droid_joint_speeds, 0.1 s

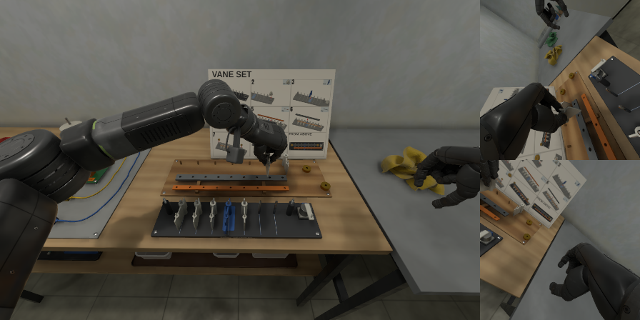R joints 149 93 -111 128 -97 84 -144, 399 -382 973, 0 0 -100, 100 -1 0, 21, tips 15 21 124, 15 72 125, 6 43 74, -10 40 66, -21 39 59. L joints 102 20 -80 91 88 -56 -17, 537 -78 934, 27 -5 -96, -9 99 -8, 0, tips 15 -39 124, 17 -52 125, 7 -44 66, -9 -41 58, -21 -40 53. Torso joints 178. Base. Head 0 32. Camera 169 -2 1265, 74 0 -67, 0 -100 0

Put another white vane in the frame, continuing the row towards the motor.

[0.00, 0.00, 0.00, 0.00, 0.00, 0.00, 0.00, 0.78, 0.000, 0.000, 0.000, 0.000, 0.000, 0.000, 0.000, 0.000, 0.000, 0.000, 0.000, 0.000, 0.000, 0.000, 0.000, 0.04, 0.35, 0.00, 1.00, -0.35, -0.06, 0.80, 1.00, 0.010, -0.008, -0.005, 0.000, 0.000, 0.000, 0.000, 0.000, 0.000, -0.005, -0.008, -0.014, -0.002, -0.005, -0.014, 0.001, 0.000, 0.000, 0.00, 0.00, 0.00]
